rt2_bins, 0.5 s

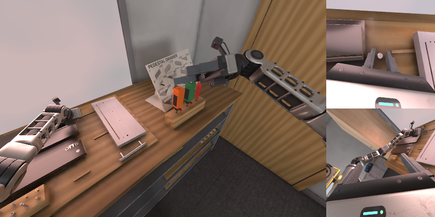R 429 -93 380, -15 98 -8, 77 7 -64, 110. L 669 437 28, 61 22 -76, 33 -94 0, 29. Base. Camera 124 -8 540, 75 -8 -66, -10 -99 0

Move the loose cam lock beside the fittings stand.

0 128 128 128 128 128 128 0 128 128 128 128 128 128 254 128 128 128
